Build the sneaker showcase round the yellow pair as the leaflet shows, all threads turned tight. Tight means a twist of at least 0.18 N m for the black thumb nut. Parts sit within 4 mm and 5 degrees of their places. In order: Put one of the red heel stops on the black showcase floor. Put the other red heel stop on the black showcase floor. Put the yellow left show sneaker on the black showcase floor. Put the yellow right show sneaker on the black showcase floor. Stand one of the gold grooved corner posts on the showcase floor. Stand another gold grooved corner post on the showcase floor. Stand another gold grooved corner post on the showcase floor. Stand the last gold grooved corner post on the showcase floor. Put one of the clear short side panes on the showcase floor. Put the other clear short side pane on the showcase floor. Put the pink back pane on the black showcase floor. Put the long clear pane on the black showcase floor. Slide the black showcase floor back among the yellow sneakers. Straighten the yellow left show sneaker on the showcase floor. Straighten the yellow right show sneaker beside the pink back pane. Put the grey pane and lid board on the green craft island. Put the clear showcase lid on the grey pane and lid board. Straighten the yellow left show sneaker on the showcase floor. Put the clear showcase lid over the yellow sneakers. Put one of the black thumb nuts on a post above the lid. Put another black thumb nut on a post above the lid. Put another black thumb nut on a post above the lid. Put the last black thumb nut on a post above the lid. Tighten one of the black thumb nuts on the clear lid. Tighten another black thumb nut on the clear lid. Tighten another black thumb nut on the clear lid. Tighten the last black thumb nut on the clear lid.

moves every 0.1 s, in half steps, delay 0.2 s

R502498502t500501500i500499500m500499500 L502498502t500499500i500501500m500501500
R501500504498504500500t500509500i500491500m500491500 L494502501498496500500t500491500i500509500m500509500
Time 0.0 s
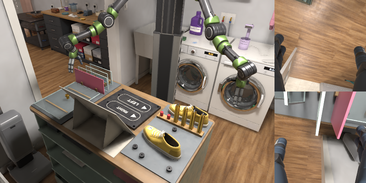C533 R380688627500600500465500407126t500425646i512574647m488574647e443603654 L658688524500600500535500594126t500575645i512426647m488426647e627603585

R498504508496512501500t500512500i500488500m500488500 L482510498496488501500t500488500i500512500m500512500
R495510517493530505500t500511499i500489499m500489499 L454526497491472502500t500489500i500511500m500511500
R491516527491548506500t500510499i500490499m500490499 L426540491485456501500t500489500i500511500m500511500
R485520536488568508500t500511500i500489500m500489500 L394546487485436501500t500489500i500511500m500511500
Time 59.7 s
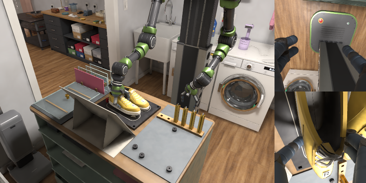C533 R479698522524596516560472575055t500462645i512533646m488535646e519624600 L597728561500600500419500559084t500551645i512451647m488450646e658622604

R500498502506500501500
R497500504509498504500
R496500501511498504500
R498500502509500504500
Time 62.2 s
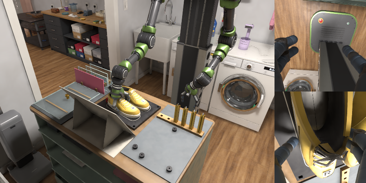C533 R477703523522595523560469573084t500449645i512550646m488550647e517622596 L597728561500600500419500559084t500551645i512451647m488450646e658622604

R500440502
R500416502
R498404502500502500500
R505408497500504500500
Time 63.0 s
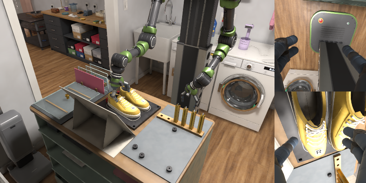C533 R479682522521595522562470573084t500449645i512550646m488550646e519623599 L597728561500600500419500559084t500551645i512451647m488450646e658622604

R648474454490466508500
R651476457491470506500
R651478459491476506500
R649478458489478504500
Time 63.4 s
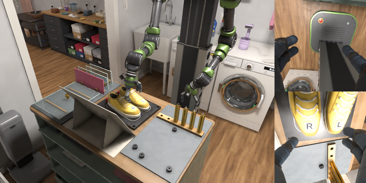C533 R497677513514597519554477581084t500449645i512550646m488550646e528625599 L597728561500600500419500559084t500551645i512451647m488450646e658622604

R649480458489478504500
R649478458489478504500
R649480460489480504500
R644480463487482504500
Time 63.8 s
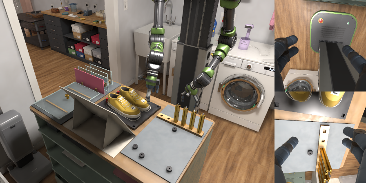C533 R527673504507599514540485590084t500449645i512550646m488550646e536625598 L597728561500600500419500559084t500551645i512451647m488450646e658623604

R627486468487484504500
R601494475487486504500
R560514485
R523532496
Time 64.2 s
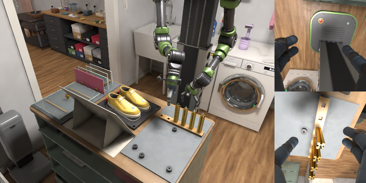C533 R552670496502600507529492595084t500449645i512550646m488550646e545623594 L597728561500600500419500559084t500551645i512451647m488450646e658623604

R502528502
R497516505498500500500
R497504504
R499500504
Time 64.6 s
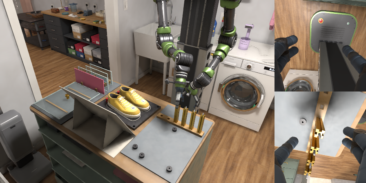C533 R560674494501600504526496597084t500449645i512550646m488550646e547623593 L597728561500600500419500559084t500551645i512451647m488450646e658623604

hold
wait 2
R497498504
hold
hold
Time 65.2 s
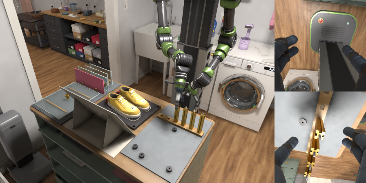C533 R560674494501600503526496597084t500449645i512550646m488550646e547623594 L597728561500600500419500559084t500551645i512451647m488450646e658623604

hold
R497508504t500505500i500495500m500495500
R495520503t500513500i500487500m500488500
R495542503t500513500i500487500m500488500
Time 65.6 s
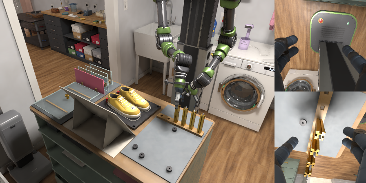C533 R559674494501600503526496597084t500449645i512550646m488550646e547623594 L597728561500600500419500559084t500551645i512451647m488450646e658623604

R496560501t500512500i500488500m500488500
R497570504t500512500i500488500m500488500
R499570504t500502500i500498500m500498500
R501556504t500508499i500494499m500494499
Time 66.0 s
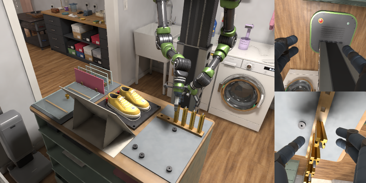C533 R558683494501600504526496597055t500464645i512535646m488536647e547623594 L597728561500600500419500559084t500551645i512451647m488450646e658623604

R502540502t500501500i500499500m500499500
R500520502t500507499i500495499m500494499
Rt500502501i500498501m500498501
Rt500504500i500497500m500497500
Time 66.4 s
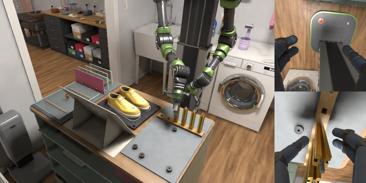C533 R558692494501600504526496597044t500470645i512530646m488531646e547623593 L597728561500600500419500559084t500551645i512451647m488450646e658623604

Rt500510498i500492499m500492499
Rt500499500i500499500m500499500
R502500502
R502506502
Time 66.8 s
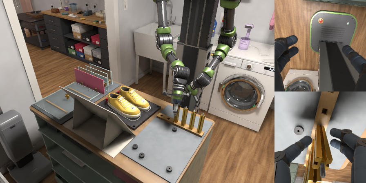C533 R558693494501600503526496597030t500477644i512525646m488525646e547623593 L597728561500600500419500559084t500551645i512451647m488450646e658623604

R504510501
R504508501
hold
hold
